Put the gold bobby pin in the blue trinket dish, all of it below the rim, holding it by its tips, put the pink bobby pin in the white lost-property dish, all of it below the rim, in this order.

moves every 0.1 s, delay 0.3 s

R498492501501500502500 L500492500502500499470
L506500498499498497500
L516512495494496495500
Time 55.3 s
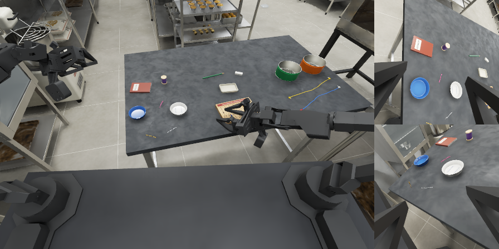C552 R531622355422541547556513582066 L418588383535560572590458490066

L527527489488492491500
L537541483483490488500
L541547479481487486500
L542549477480484486500
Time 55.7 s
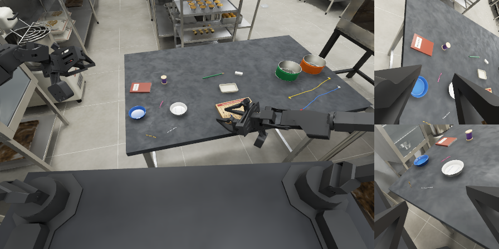C552 R531622355422541547556513582066 L421591381535562570588453498036

L540548476479483488500
L537546474479482490500
L534542476479481492500
L534538479479480494500
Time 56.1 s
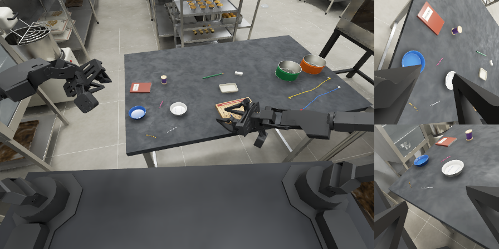C552 R531622355422541547556513582066 L434607375534572560577442526036

L533536483478479496500
L533532486478479498500
L531529488478479500500
L528529489478479501500
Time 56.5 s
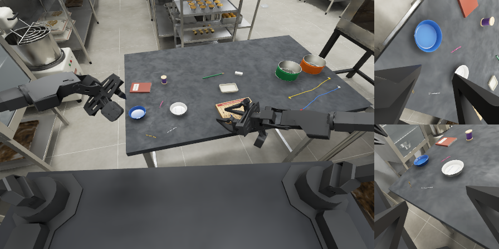C552 R531622355422541547556513582066 L444622367527584547563448557036

L525529491478479503500
L522529493478478504500
L519528495479479504500
L516527496481480504500
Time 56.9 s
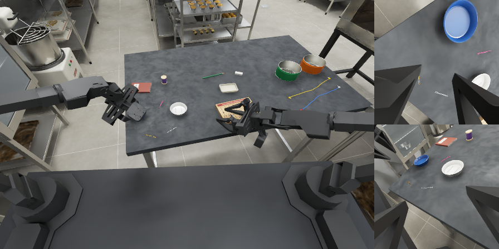C552 R531622355422541547556513582066 L452634363516594529548467582036

L514525498485484504500
L511523501489489503500
L509516503493493502500
hold
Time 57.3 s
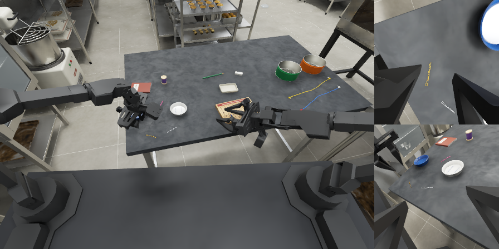C552 R531622355422541547556513582066 L456645360505599509529490595036

L505499505
hold
L503494505501499498484
L505499503
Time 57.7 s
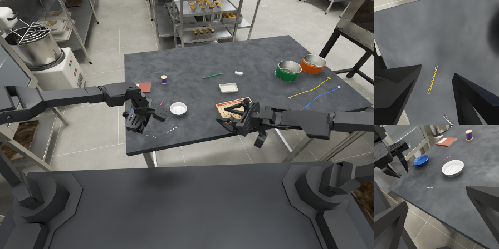C552 R531622355422541547556513582066 L457651360501600502525498597036

L506508500
L508515498501500499500
L507519495501500499500
L506519494
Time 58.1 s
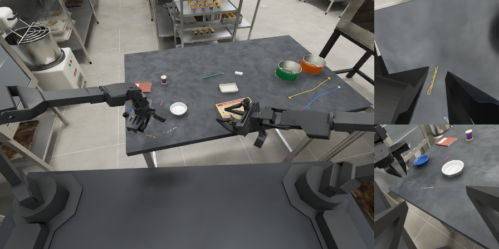C552 R531622355422541547556513582066 L458652360501600502524498597020

L505516496
L503512499
L503508500
L502506499
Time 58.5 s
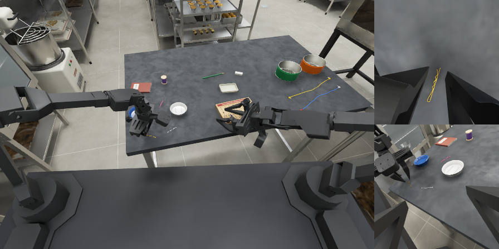C552 R531622355422541547556513582066 L459659359502600502524497597020

L502506499500500499500
hold
hold
L502504499500500499487
L502503499
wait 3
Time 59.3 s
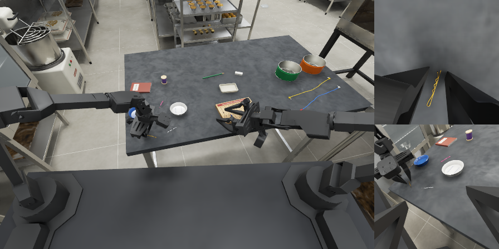C552 R531622355422541547556513582066 L459659359502600503524497597019

L501503498499500500497
hold
hold
L501503498499500500508
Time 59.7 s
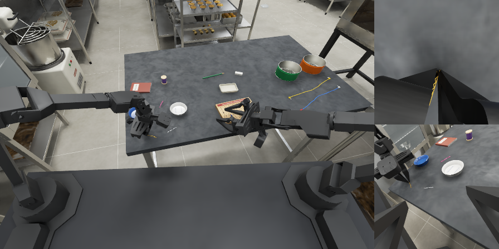C552 R531622355422541547556513582066 L460659359503600503524496597003

hold
hold
L500485506502504498500
L499469515504507497500
